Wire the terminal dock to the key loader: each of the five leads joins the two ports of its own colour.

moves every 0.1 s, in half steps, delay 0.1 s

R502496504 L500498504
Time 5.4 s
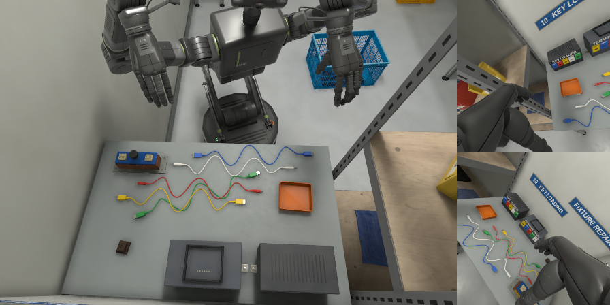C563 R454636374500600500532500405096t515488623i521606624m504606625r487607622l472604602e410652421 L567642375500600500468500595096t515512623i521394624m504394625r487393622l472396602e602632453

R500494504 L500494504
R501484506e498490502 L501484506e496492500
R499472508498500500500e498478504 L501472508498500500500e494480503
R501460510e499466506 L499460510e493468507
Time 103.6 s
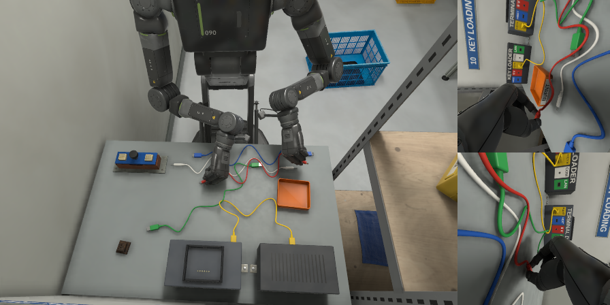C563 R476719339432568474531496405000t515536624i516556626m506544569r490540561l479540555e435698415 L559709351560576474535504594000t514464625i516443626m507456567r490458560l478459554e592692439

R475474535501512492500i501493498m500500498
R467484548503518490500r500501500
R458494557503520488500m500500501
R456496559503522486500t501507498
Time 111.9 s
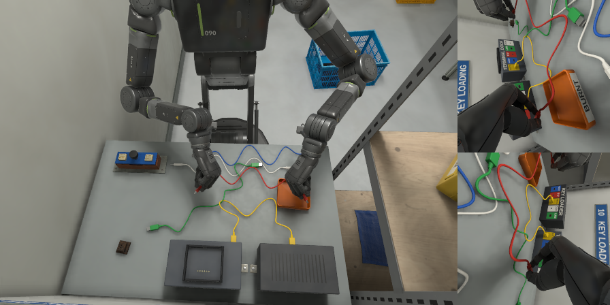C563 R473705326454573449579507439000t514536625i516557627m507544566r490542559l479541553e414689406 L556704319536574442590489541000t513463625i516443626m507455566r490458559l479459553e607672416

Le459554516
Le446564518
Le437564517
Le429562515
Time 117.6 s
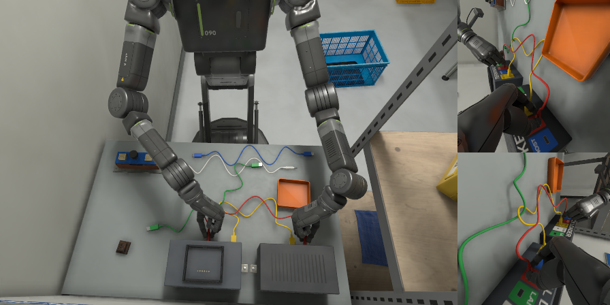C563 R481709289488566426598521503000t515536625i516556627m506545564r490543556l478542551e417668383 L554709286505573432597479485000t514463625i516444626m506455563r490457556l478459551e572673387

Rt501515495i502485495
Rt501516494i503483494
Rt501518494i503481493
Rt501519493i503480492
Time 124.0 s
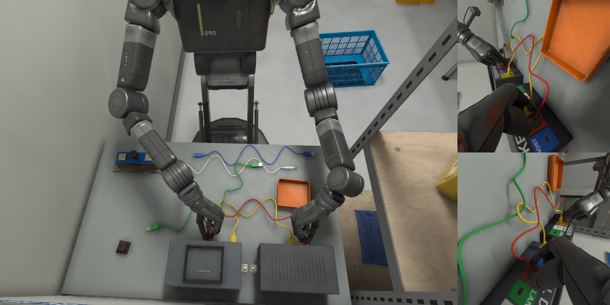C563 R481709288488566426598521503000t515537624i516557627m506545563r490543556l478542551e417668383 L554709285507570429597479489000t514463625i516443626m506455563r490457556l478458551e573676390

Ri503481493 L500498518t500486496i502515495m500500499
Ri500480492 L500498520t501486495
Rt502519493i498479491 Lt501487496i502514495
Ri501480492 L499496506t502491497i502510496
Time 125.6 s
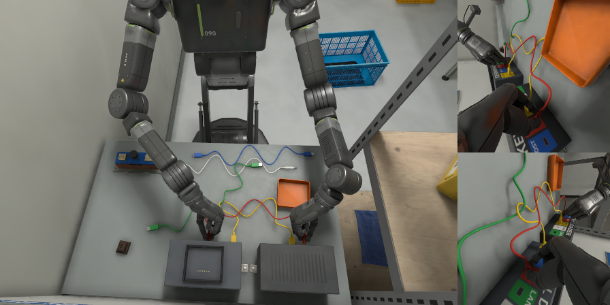C563 R481709288488566426598521503000t517537624i518557627m506545563r490543556l478542551e417668383 L553709286509570429598479492000t513463625i516443626m506455565r490458557l478458552e573677392

Rt501511497i500487496 L502496500
Rt501513496i501485495 L500494500
Rt501515495i502484494 L498494500
Rt502516494i503482493 L496496500
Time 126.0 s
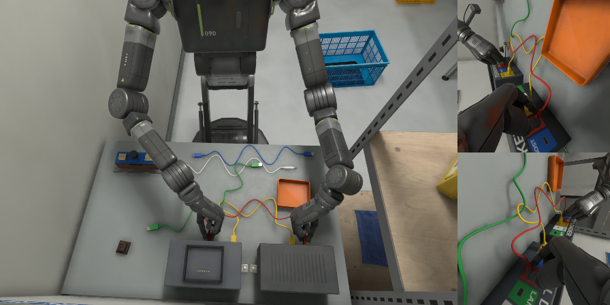C563 R481709288488566426598522503000t516537624i516557627m506545563r490543556l478542551e417668383 L554709286509570429598480492000t513463625i516443626m506455565r490458557l478458552e573677391

Rt502518493i503481492 L496498500
Ri504480492 L498498498
Rt502518493 L500498498
L500498496t502488496i501513495m500500499r500499499l500500499
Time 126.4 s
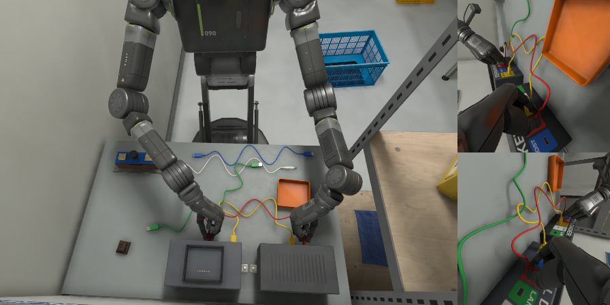C563 R481709288488566426598521503000t517537624i522557627m506545563r490543556l478542551e417668383 L553709286509570429598479492000t514463625i517443626m506455565r490458557l478458552e573677391

Rt501516494 L500498496t503486496i502515495m500500498
Rt501518493i495479491 Lt502485495i502516494
Rt502519493 Lt502483494i503517494r500500499
Lt502481493i503519493
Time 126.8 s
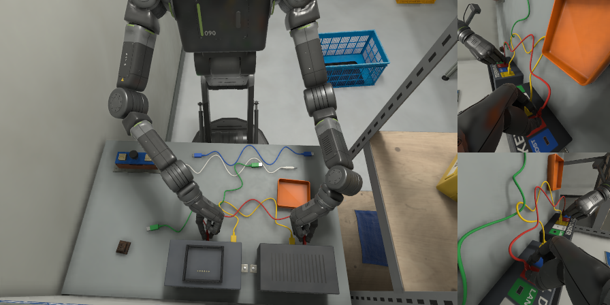C563 R480709288488566426598521503000t516537624i521555627m506545563r490543556l478542551e417668383 L553709286509570429597479491000t515463625i516443626m506455563r490457557l478458551e573676391

Rt504519493i499481492 Lt502480492i504520492
hold
Lt501482493i501519492
Rt503520493i492480491 L499500508t502485495
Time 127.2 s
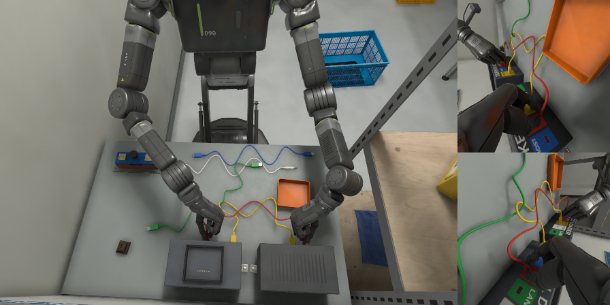C563 R480709287488566426598521502000t518536625i529553626m506545563r490543556l478542551e417668382 L553709285509570429598480492000t509457623i524446626m506455563r490457556l478459551e572676390

Rt504520493i491480491 L500496516t507493499i494510496
L502496518t510490498i502511496
Ri499481492 L502498516t507492498i501507498
Rt505515495i500487495 L501498512t503492498i501507498m500500501r500500501l501500501
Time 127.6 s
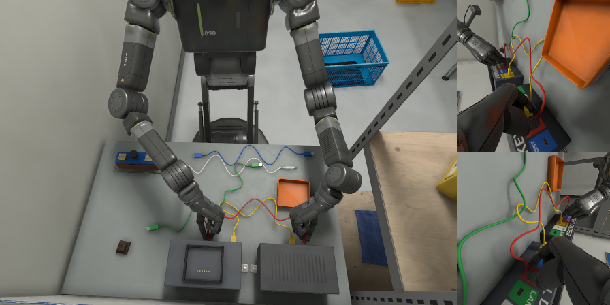C563 R481709288488566426598521503000t516536625i518555627m506545563r490543556l478542551e417668383 L554709288509570429598479492000t512463625i516444626m506455563r490457556l478459551e574678393

Rt502510497i499491497 Lm500500502
Ri498490496 Lt500493498m500501503r500501502l501501502
Rt501511496
Rt502513496i502487496
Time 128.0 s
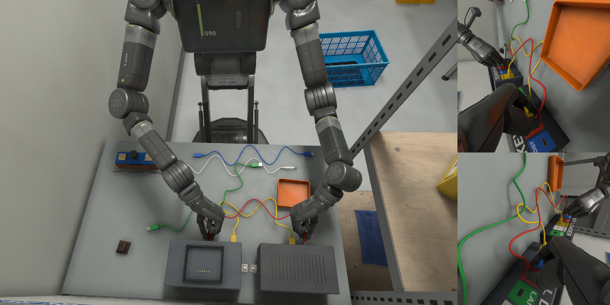C563 R481710288488566426598522503000t516536624i516556626m506545563r490543556l478542551e417668383 L554709288509570429598480492000t512463625i516444626m506456566r490458558l479459553e574679393

Rt502514495i502486495
Rt503519493i504481493
R498494498t503527488i505472487
R498492496t504530487i505469485
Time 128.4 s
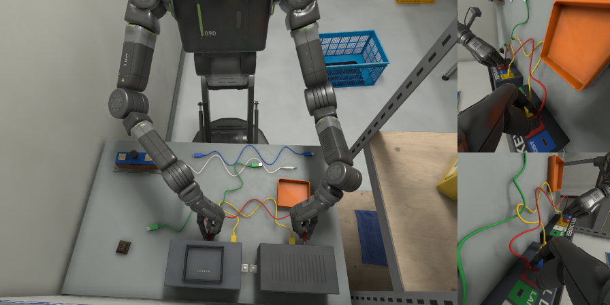C563 R481709288488566426598521503000t517537624i520556627m506545563r490543556l478542551e417668383 L554709288509570429598480492000t512463625i516444626m506456566r490458558l479460553e574679393

R499494494t502523491i501475489
R497494490t503525489i504473487
R497494486t503527487i505470485
R494496481t503529486i507468484
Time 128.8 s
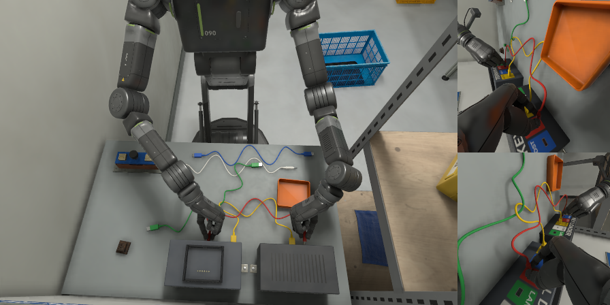C563 R481709288488567426598521503000t518538624i516556626m506545563r490543556l478542551e418667382 L554709289509570429598480492000t512463625i516444626m506456566r490458558l479460553e574679393

R492496479t502529486
R490496477t500528487
R490498479t498527487
hold
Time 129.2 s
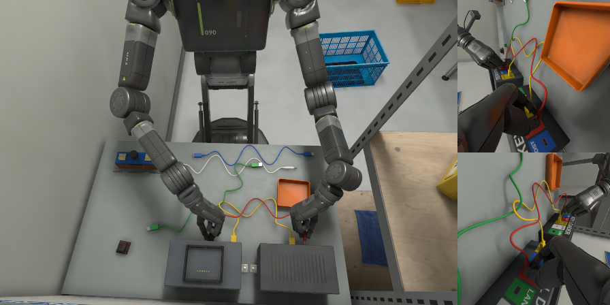C563 R481708286488567426598521504000t522541623i516555626m506545563r490543556l478542551e419666381 L554709289509570429598480492000t512463625i516444626m506456566r490458558l479460553e574678393

hold
R493502487
R493502495
R496502500
R496504500t496520491i505474487
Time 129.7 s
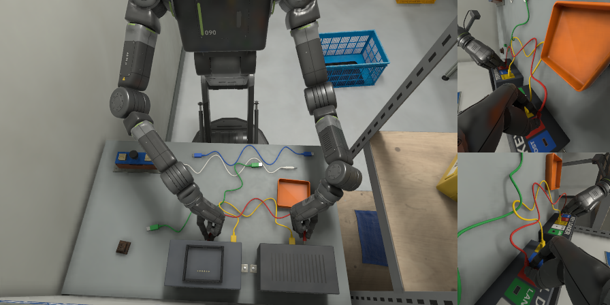C563 R481708287488566426598521503000t521541623i516555626m506545563r490543556l478542551e419667381 L554709288509570429598480492000t512463625i516444626m506456566r490458558l479460553e574678393

Rt496515494i504479491m500500501
R496502498t496514495i503481492m500499502r500500501l501499501
hold
Rt497514495i503483494m500500502r500499502
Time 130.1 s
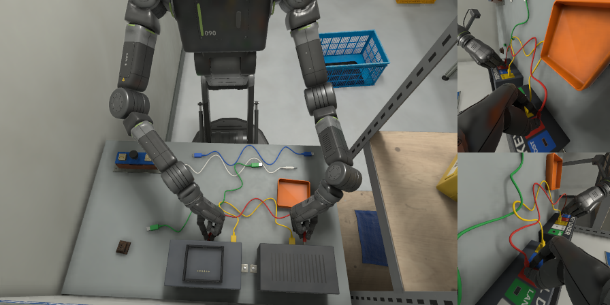C563 R481708287488566426598521503000t521539624i516555626m506544565r490543557l478541552e418667382 L554709288509570429598480492000t512463625i516444626m506456566r490458558l479460553e574678393

R496500498t498507498i501492498m500501500r500499500
R498498502t500500499i500501500m500501499r500500499l500501499
Rt500499500
Rt500499499i500501499r500501499
R499500506504506500500t500498500i500502500
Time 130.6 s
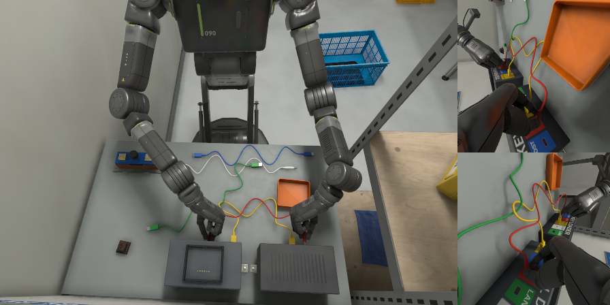C563 R481708287488566426598521503000t522537624i516557626m506545564r490542557l478542551e418667382 L554709288509570429598480492000t512463625i516444626m506456566r490458558l479460553e574679393

R499502510512512499500t499497500i499504500
R499504514518514498500t496491501i499509499m500498503r500499502l501498502
R499506512518514500500t495493500i499508498m500499504r500498507l500499503
R499504510514510501500t495496500i499505499m500499507r500498506l501498506
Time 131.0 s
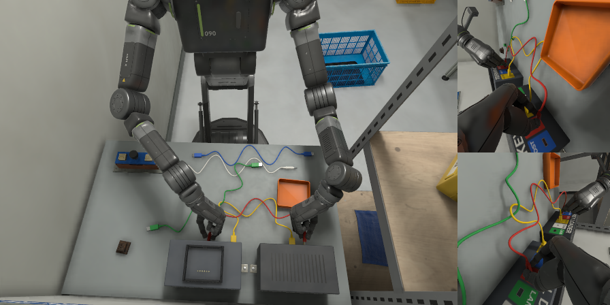C563 R481709289483572433598521498006t520532624i515563626m506544566r490542558l479541552e420667381 L554709288509570429598480492000t512463625i516444626m506456566r490458558l479460553e574679393

Rt497499500i500501500r500499503l500499505
Ri500498500m500500505r500500502l500499502
R498496502i500498500m500500503r500500502l500500502
Rt499500500
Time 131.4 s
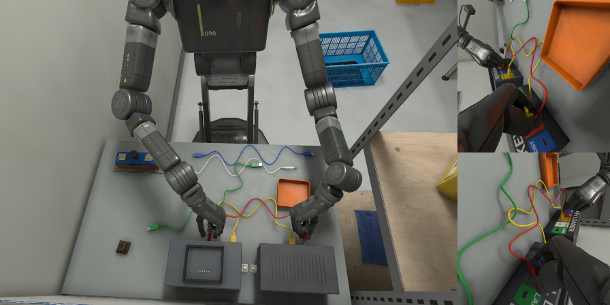C563 R481710289481575437598521496010t516529624i515565625m507544573r490541564l478539558e421666381 L554709288509570429598480492000t512463625i516444626m506456566r490458558l479460553e574679393

Rm500500502r500500502
Rr500500502l500500501
R498496502
Rl500500501
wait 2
R500496504t500503500i500497500
R501496506t500504500i501496500
R501496506t500504500i501496500
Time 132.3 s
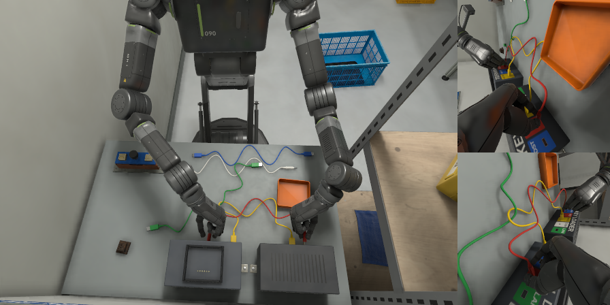C563 R481710290481575436598521496008t515531624i515564625m507543574r490541566l478539559e420666381 L554709288509570429598480492000t512463625i516444626m506456566r490458558l479460553e574679393

Rt500504500i501496500
Rt500504500i500496500
Rt500504500i500499500
Rt500504500i500501500
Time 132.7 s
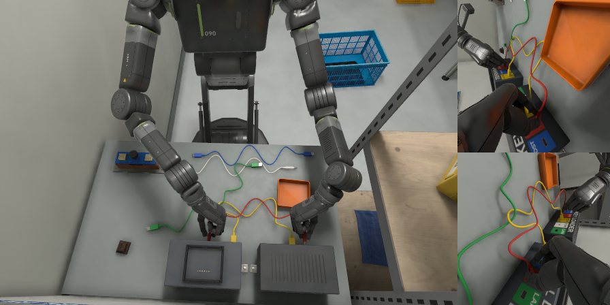C563 R481710290481575436598521496001t515536624i516560626m507544574r490541566l478539559e420667381 L554709288509570429598480492000t512463625i516444626m506456566r490458558l479460553e574679393

Rt500504500
Rt500503499i500495499
Rt501510496i502486496m500500497r500500498l501500498
Rt502517492i503479492r500500497
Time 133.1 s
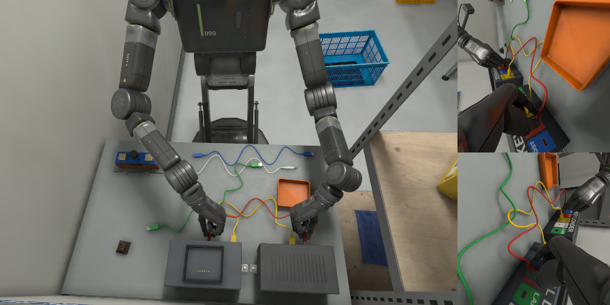C563 R481710290481575436598521496000t515538624i516559626m507544574r490541566l478539559e420667381 L554709288509570429598479492000t512463625i516444626m506456566r490458558l479460553e574679393

Rt502519492i504479492m500500497l501500497
Rt502520492m500500497r500500497
Rt503525488i505475488m500500497r500500497l500500498
R496496502t502524489i502476488m500500497l500500498
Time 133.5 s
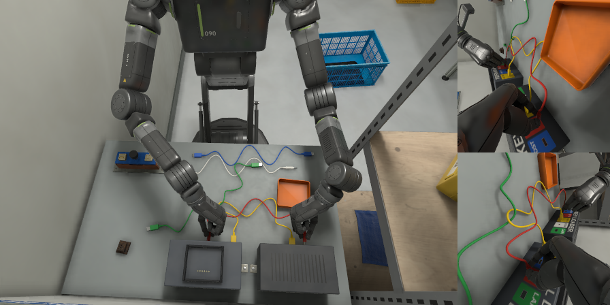C563 R481709290481575436598521496000t516539623i518557625m507544570r490540562l479540556e420666381 L554709288509570429598480492000t512463625i516444626m506456566r490458558l479460553e574679393

R496496500t503527487i503473486m500500497r500500497l500500498
R495496494t502519492i503480491m500500497l500501498
R497496490t502511496i501489496m500500497r500500497l500501498
R497496486t502514495i502486495m500500497l500501498
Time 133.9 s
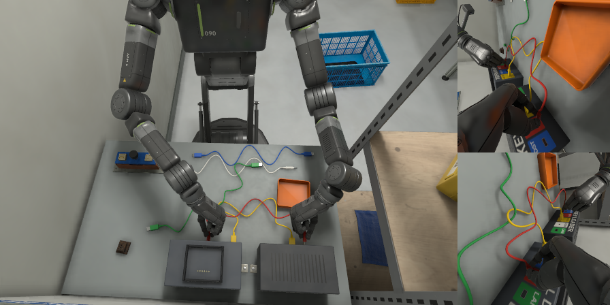C563 R481710290481575437598521496000t516539623i516557625m507544566r491540559l479540553e421666380 L554709288509570429598480492000t512463625i516444626m506456566r490458558l479460553e574679393

R494496483t502517493i503483493m500500497r499501498l500501498 L498498500
R494496481t501520492i503479491m500501498
R492496479t500522490i503477489m500501498l500501499
R492498477t499524489i502474487r500501499
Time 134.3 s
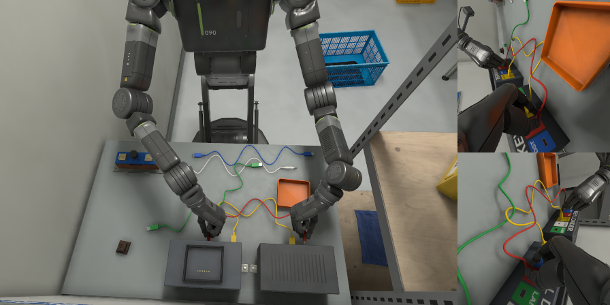C563 R481709288481576437598521496000t520540623i521557625m507545563r490541557l478541552e422665380 L554709289509570429598480492000t512463625i516444626m506456566r490458558l479460553e574678393

R490500477t497525488i500473486
Rt499525488r500501499
Rt498522490i503477489r500501499
Rt497516494i502482493m500500501r500501500
R492500485t495511496i501488495m500500502r500500501l501499501
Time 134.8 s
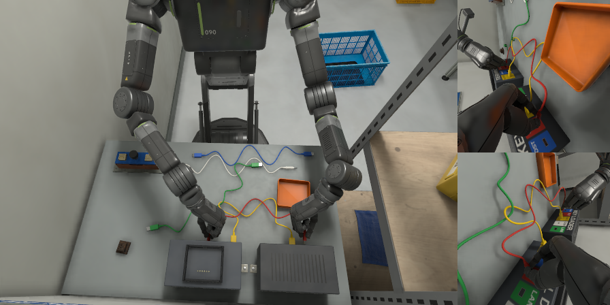C563 R481709288482576437598521496000t522541623i517556625m507545563r490542556l478542551e423665379 L554709289509570429598480492000t512463625i516444626m506456566r490458558l479460553e574678393

R495502494t494505499i500493498m500499503r500500502l501499502
R496502500t494503499i500495498m500499504r500499503l501499503
Ri500496499m500499504r500499504l500499503
Rm499500504l500499503
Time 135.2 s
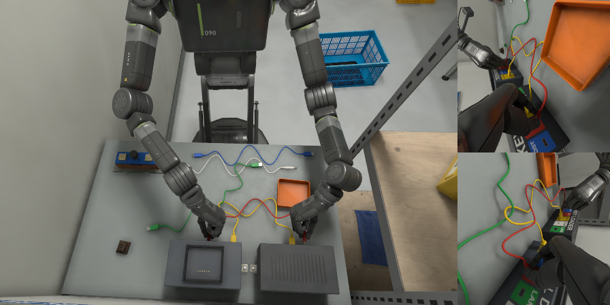C563 R481709288481575437598521496000t520539624i516557625m507544567r490542559l479541554e422665380 L554709288509570429598480492000t512463625i516444626m506456566r490458558l479460553e574678393

hold
Rt497505499r500500501
Rm500500501r500500501
R496504498
R494506499t498505498m500500501
R493506493
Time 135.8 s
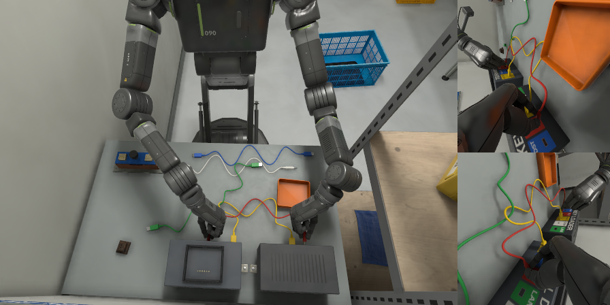C563 R481709288481575437598521496000t519539624i516557625m506544570r490541562l478540556e422666380 L554709288509570429598480492000t512463625i516444626m506456566r490458558l479460553e574678393

R493504487t499505498l501500501
R492504483
R492504479
R490504477
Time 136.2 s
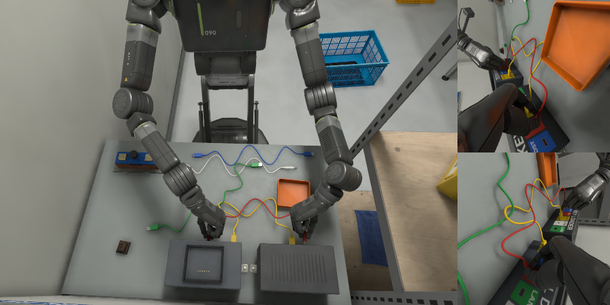C563 R481709287482575437598521496000t521539623i516557625m506544570r490541562l479540557e423665379 L554709289509570429598480492000t512463625i516444626m506456566r490458558l479460553e574678393

R489506475
Rt494504499
hold
hold
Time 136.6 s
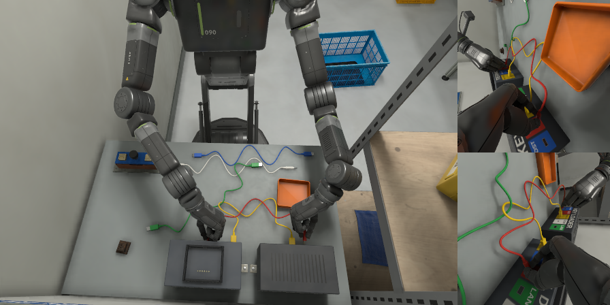C563 R481709286482575437598521496000t522539623i516557625m506544570r490541562l479540557e424664378 L554709289509570429598480492000t512463625i516444626m506456566r490458558l479460553e574678393

R491506487
R494506499
R497506510
R497508510
R497506506
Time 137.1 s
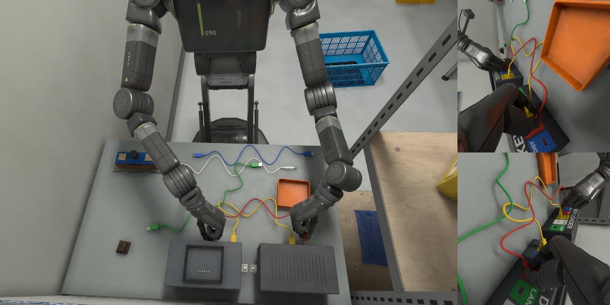C563 R481709287481575436598521496000t519539624i516557625m506544570r490541562l479540557e422665379 L554709288509570429598480492000t512463625i516444626m506456566r490458558l479460553e574678393

hold
hold
R498502502t500502499i501497499
R498498502t501500500i500499500
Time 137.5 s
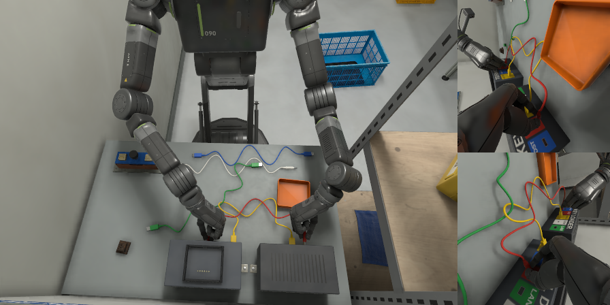C563 R481709287481575436598521496000t518539624i516557625m506544570r490541562l479540557e422665379 L554709288509570429598480492000t512463625i516444626m506456566r490458558l479460553e574679393

R498498504t500499500i500501500
R499498506t500498500i500502500
R499500508t500497500i500503500
Rt500497500i500503500
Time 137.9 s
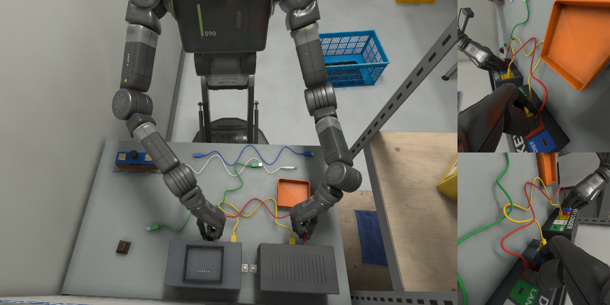C563 R481709287481575436598521496000t519537624i516559625m506544570r490541562l479540557e422665380 L554709288509570429598480492000t512463625i516444626m506456566r490458558l479460553e574679393

Rt500496500i499504500
hold
Rt498497500m500500501r500500501l500500501
Rt498497500m500500502r500500502l500500502
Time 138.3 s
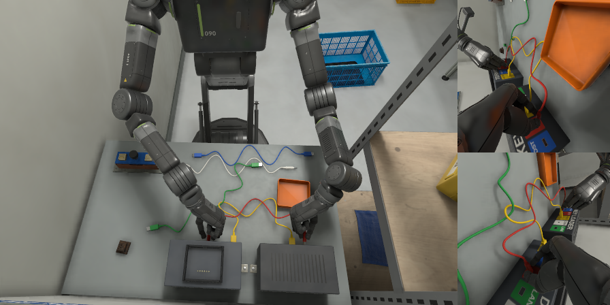C563 R481709288481575437598521496006t518532624i515563625m506544571r490541563l479540558e422665380 L554709288509570429598479492000t512463625i516444626m506456566r490458558l479460553e574679393

Rt497497501i500501500m500500502r500499503
Rm500500502r500500502
R498500502i500501500m500500502r500499502l500499501
R496502500
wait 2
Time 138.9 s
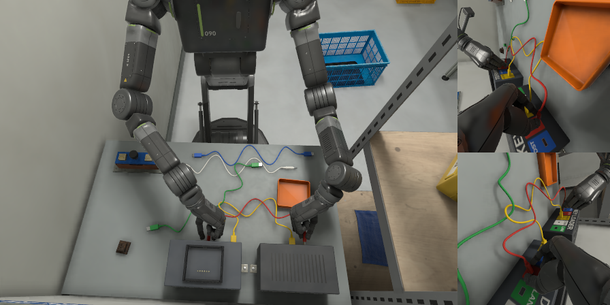C563 R480709287481575436598521496009t516530625i515564625m506544574r490540566l479539559e422665380 L554709288509570429598480492000t512463625i516444626m506456566r490458558l479460553e574679393

hold
R503500508t499504500i500498500
R505504514t499506500i500496500
R505504514t499506500i500496500
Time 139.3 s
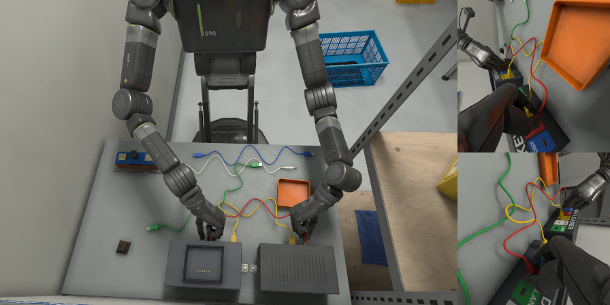C563 R481710288481575437598521496006t515533625i515563625m506544574r490540566l479539559e422666380 L554709288509570429598480492000t512463625i516444626m506456566r490458558l479460553e574679393

Rt500506500i500495500
Rt500501499i500495500
Ri501495500
hold
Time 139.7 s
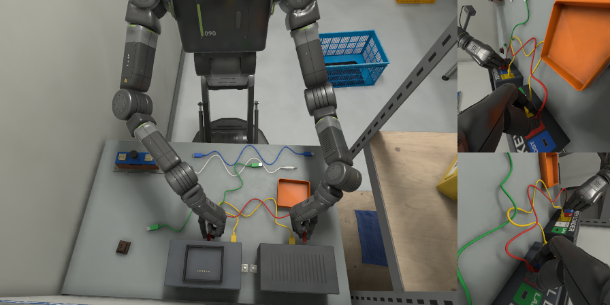C563 R481710289481575436598521496002t514534625i516558626m506544574r490540566l479539559e421666380 L554709288509570429598479492000t511463625i516444626m506456566r490458558l479460553e574679393

Rt501511497i501493497m500500499r500500499
Rt502520494i502486494m500500497r500500497l501500498
Rt503525491i503481491
Rm500500497r500500497l501501497
Rm500500497r500500497
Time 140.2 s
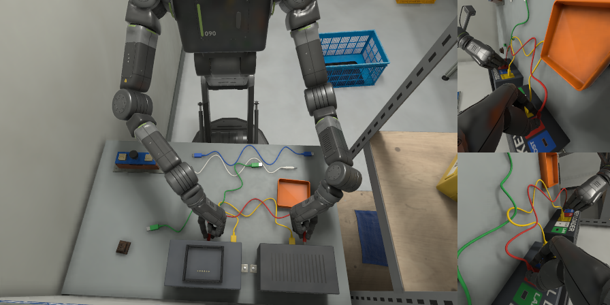C563 R481710289481575436598521496000t515537624i516557625m506544571r490540563l479539557e421666380 L554709288509570429598479492000t511463625i516444626m506456566r490458558l479460553e574679393

Rt503522492m500500497r500500497l501500497
Rm500500497r500500497l500500498
hold
R498496502m500500497r500501497l500500498
R498494500
R498492500m500500497l500501498
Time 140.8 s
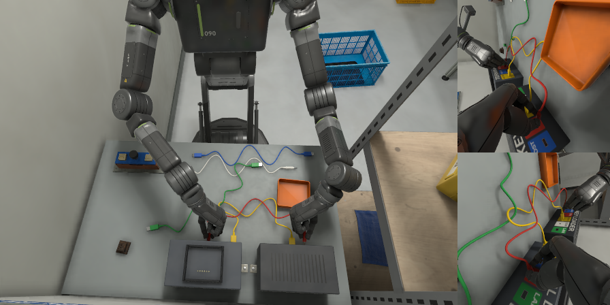C563 R481710289481575437598521496000t515537624i516557625m506544567r491540559l479539554e421666380 L554709288509570429598479492000t511463625i516444626m506456566r490458558l479460553e574679393

R498492500
Ri503480491m500500497r499501499l500501499
hold
hold
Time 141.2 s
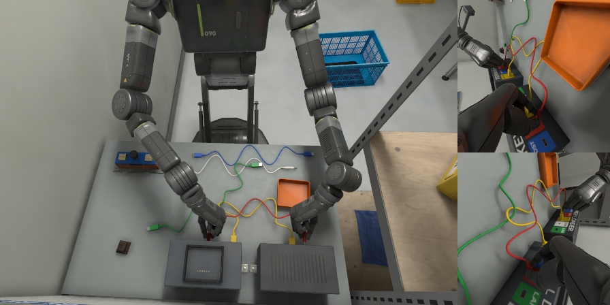C563 R481709288481575436598521495000t516537624i522557625m506544563r490541557l479540552e421666380 L554709288509570429598480492000t511463625i516444626m506456566r490458558l479460553e574679393

Rm500501500r500501499l500501499
hold
Rt502522491i492481490r500501499
R505502506
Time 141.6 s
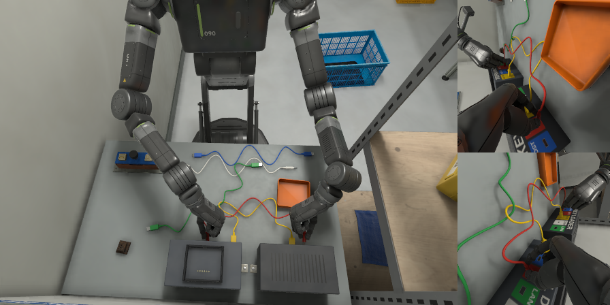C563 R480709288481574436598521495000t517537625i528554625m506545563r490542556l478541551e421666380 L553709288509570429597479492000t511463625i516444626m506456566r490458558l479460553e574679393

R507500505t504522491r500501500
R508498501
R508496499i499481491
hold
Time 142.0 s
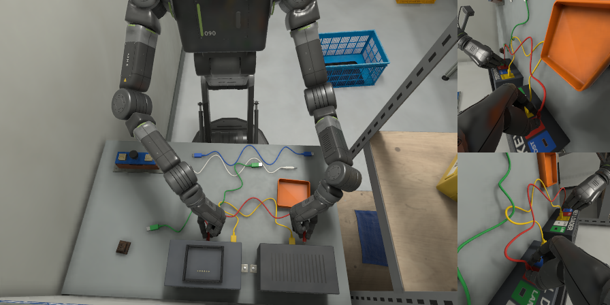C563 R481709288481575436598521495000t517537625i521556625m506545563r490543556l478542551e422666380 L554709288509570429598479492000t511463625i516444626m506456566r490458558l479460553e574679393

hold
Ri503482493
hold
hold
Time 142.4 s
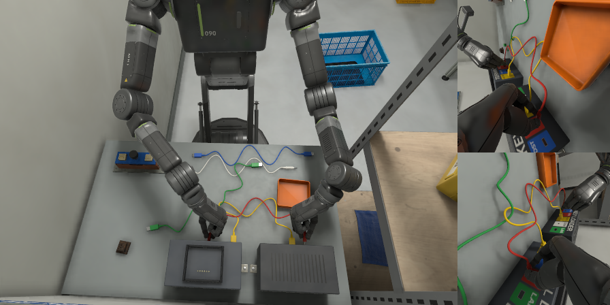C563 R482709288481575437598521496000t518537625i516557625m506545563r490543556l478542551e422666380 L554709288509570429598480492000t511463625i516444626m506456566r490458558l479460553e574679393

R498498500
R496498500
R494498499
R492498499t502521492i504481492
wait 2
